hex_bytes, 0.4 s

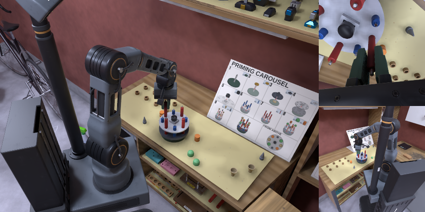R 15 769 935, 0 100 0, -100 0 3, 13. Base. Camera 922, -1 64 77, 100 2 0

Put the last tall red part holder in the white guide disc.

7FD800875800800800FFF800800800
